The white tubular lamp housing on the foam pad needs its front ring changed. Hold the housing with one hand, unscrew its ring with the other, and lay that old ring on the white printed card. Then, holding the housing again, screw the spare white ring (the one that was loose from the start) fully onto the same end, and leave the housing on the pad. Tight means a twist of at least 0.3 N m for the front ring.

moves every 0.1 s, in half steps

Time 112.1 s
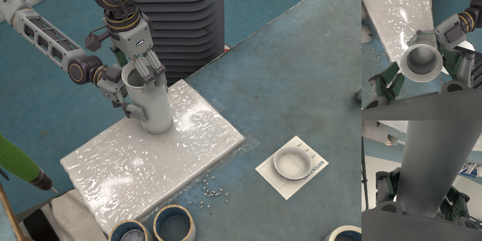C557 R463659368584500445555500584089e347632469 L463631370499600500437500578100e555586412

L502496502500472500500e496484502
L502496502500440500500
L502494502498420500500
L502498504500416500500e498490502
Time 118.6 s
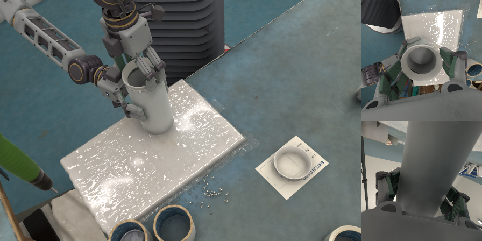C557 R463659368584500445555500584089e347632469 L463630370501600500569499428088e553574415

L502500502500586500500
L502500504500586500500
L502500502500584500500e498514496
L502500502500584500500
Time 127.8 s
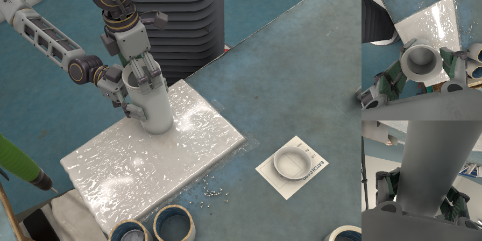C557 R463659368584500445555501584089e347632469 L463631370501600500551499414089e554577414

L502498504500586500500e496512496
L502498502502586500500
L502498502502584500500e496508498
L502498502502584502500
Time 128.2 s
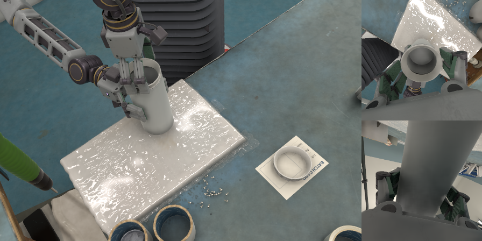C557 R463659368584500445555500584089e347632469 L463631370501600499485500401089e554579414

L502498504500584502500
L502498504500586500500
L502498504500586500500e496508498
L502498502502584500500
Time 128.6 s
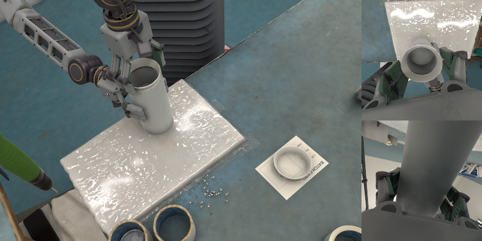C557 R463659368584500445555500584089e347632469 L463631370500600499431499428089e554581413

L502498502502584500500
L502498502500584500500e492512495
L502498504500586500500
L502498504500586500500
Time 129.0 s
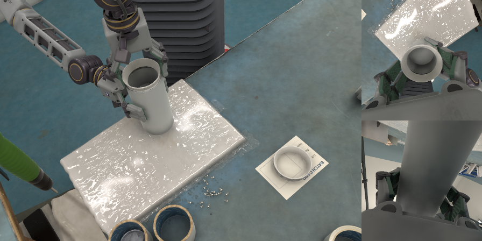C557 R463659368584500445555500584089e347632469 L463631370500600499402500480089e554582413

L502498502500584500500e494508498
L502498502502584500500
L502498502502584500500
L502498504500586500500e494508498
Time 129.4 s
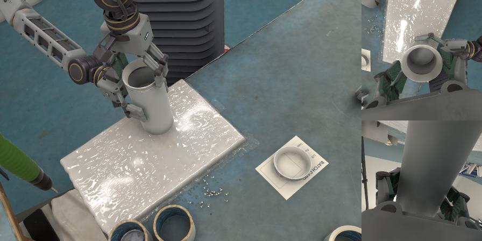C557 R463659368584500445555500584089e347632469 L463631370500600500408500540089e554584413

L502498504500584502500
L502498504500560500500
L500498502500528500500
hold
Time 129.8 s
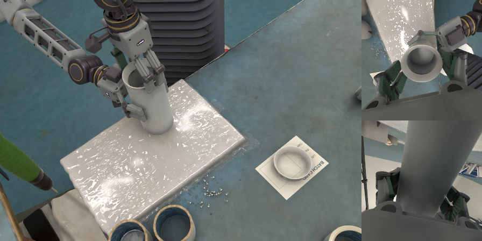C557 R463659368584500445555500584089e347633469 L463631370500600500433500574089e554585412

hold
L502498504500500502510
hold
hold
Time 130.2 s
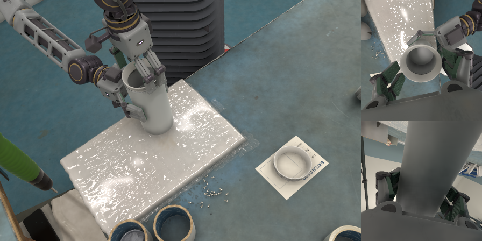C557 R463659368584500445555500584089e347632469 L463632370499600500433500575099e555585412

hold
L502498502500498500500
L502498502500476500500e494484502
L502496502500442500500
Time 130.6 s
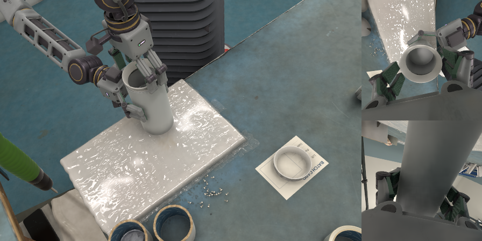C557 R463659368584500445555500584089e347632469 L463632370499600500425499566099e555584413

L502494500500422500500e494484502
L502498502500416500500
L502496502500416498500
L502496502500416498500e494492502
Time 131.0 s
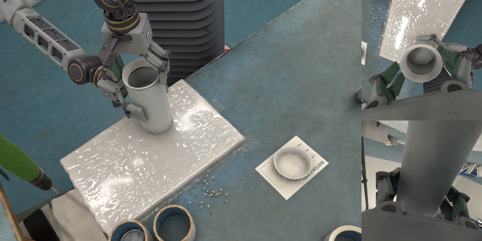C557 R463659368584500445555500584089e347632469 L463632370500600500401500512099e554582413

L502496502500416500500
L502496502498414500500
L502498502500414500500e498494502
L502498502500416500500
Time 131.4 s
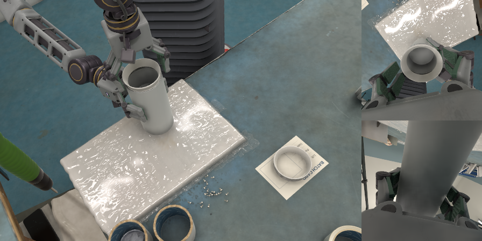C557 R463659368584500445555500584089e347632469 L463632370500600500412500452099e554580413

L502496502500416500500
L502498502500416500500e494492502
L502496502500416500500
L502496502500416500500
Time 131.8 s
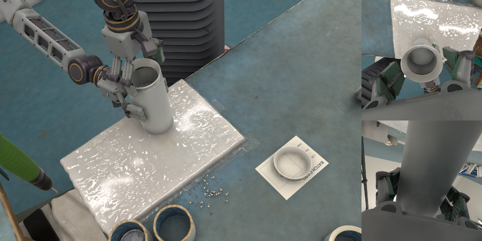C557 R463659368584500445555500584089e347632469 L463632370500600500455500411099e554578414

L502496502500416500500
L502498502500416498500e492490501
L502498502500416498500
L502496502500414500500
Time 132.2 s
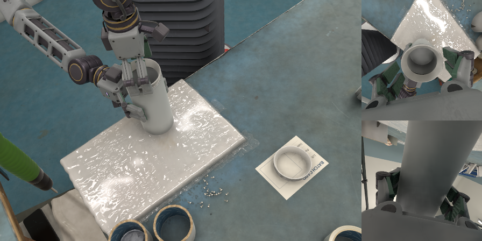C557 R463659368584500445555500584089e347632469 L463632370501600500515500401099e553575414

L502496502500414500500e494494502
L502496502500416500500
L502496502498416500500e492486503
L502498502500416500500
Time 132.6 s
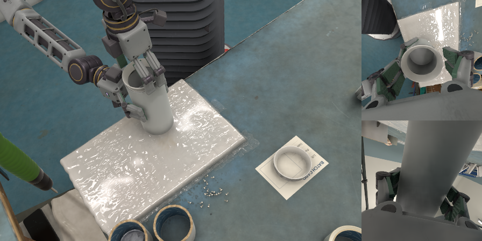C557 R463659368584500445555500584089e347632469 L463632370501600500569499428099e553573415

L502496502500414500500
L502498502500414500500e492490501
L502496502500412500500
L502496504500412500500
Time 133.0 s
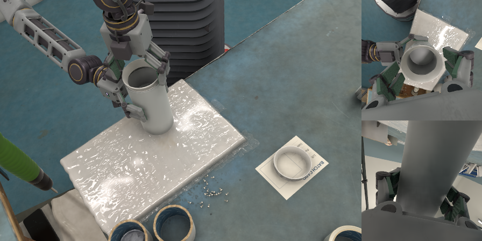C557 R463659368584500445555500584089e347632469 L463631370500600501598500482099e553570416

L502496502500412500500e492488503
L502498502500412500500
L502496502500412500500
L502498502500412500500e492488503
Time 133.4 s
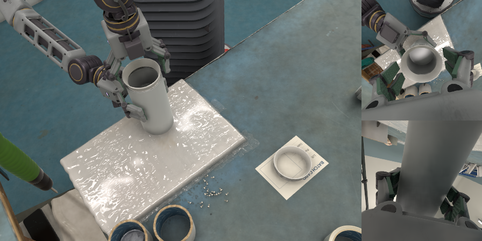C557 R463659368584500445555500584089e347632469 L463632370500600501590500544099e552568417

L502496502500410500500
L502496502500410498500
L502496502500412500500e490486505
L502498502500412500500
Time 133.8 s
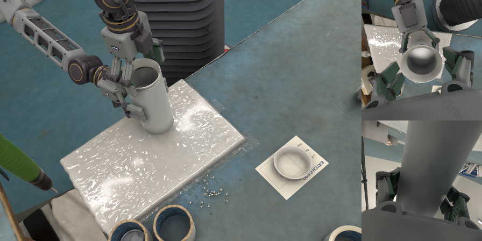C557 R463659368584500445555500584089e347632469 L463632370500600501545499589099e551564418

L502496502498412500500e487474511
L502496502500412500500
L502494502500418500500e485478509
L504498502500446500500
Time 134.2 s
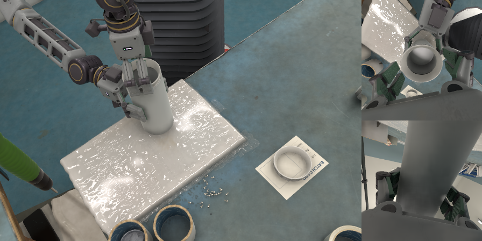C557 R463659368584500445555500584089e347632469 L463632370500600501486499599099e549559421

L502496502
hold
L502496502500502500481
hold
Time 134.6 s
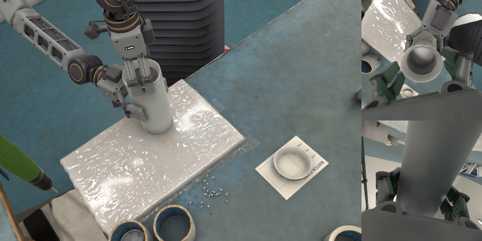C557 R463659368584500445555500584089e347632469 L463632370500600501483499599093e549558421

hold
hold
L502498502500506500500
L502498502500534500500
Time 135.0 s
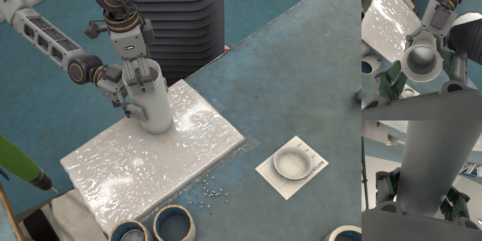C557 R463659368584500445555500584089e347632469 L463632370500600500487500599088e549558421

L502498502500568500500
L502498504500586502500e512554475
L502498502500588502500
L502500502500588502500
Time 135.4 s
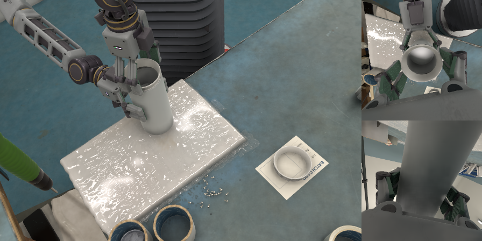C557 R463659368584500445555500584089e347632469 L463632370500600500545500589088e552565418

L502498502500588500500
L502498504500590500500
L502498504500590500500e498516494
L502498502500588500500
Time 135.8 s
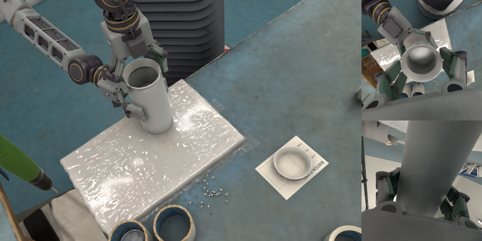C557 R463659368584500445555501584089e347632469 L463632370500600500590500544088e553570416

L502498504500588500500
L502500502500588500500e496518494
L502498502502588500500
L502498504502586500500
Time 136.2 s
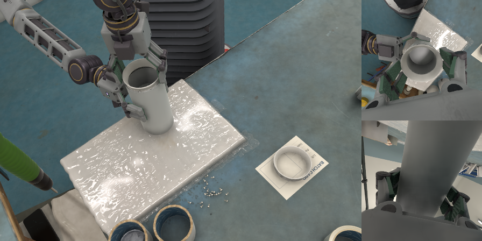C557 R463659368584500445555500584089e347632469 L463632370501600500598499483088e553572415

L502498504500584500500e498512496
L502498504500584502500
L502498502500584502500
L502498502500584500500e496514496
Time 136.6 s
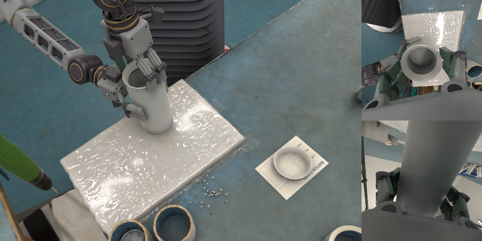C557 R463659368584500445555501584089e347632469 L463632370501600500576499435088e553575415

L502500502500584500500
L502498504500586500500
L502498504500586502500e498512496
L502498502502584502500
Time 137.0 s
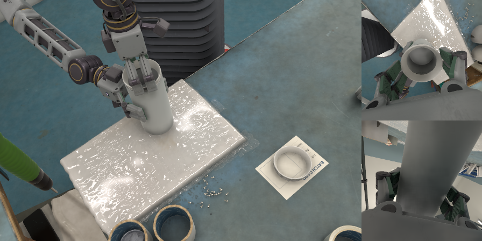C557 R463659368584500445555501584089e347632469 L463632370501600499517499402088e554577414

L502498504502584500500
L502500504500586500500e496512496
L502500504500586500500
L502500502502584500500
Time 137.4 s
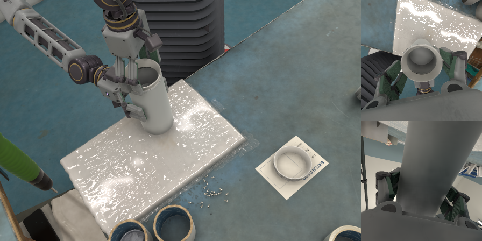C557 R463659368584500445555500584089e347632469 L463632370500600499458499409088e554579414

L502498502502584500500e496510498
L502500502502584500500
L502500504500586500500
L502500504500586500500
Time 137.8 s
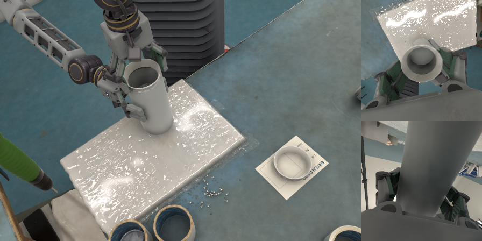C557 R463659368584500445555500584089e347632469 L463632370500600499417499444088e554581413

L502500502502584500500e496510498
L502500502502584500500
L502500502500584500500
L502500504500586500500e496510498
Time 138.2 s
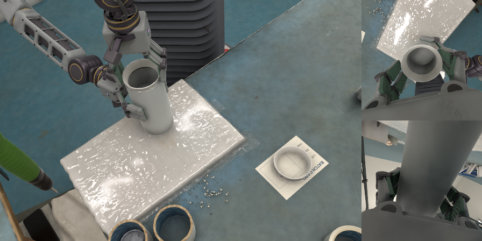C557 R463659368584500445555500584089e347632469 L463632370500600500400500509088e555583413

L502500502500586500500
L502500502500584500500
L500500502500584500500e494510498
L500500502500578500500
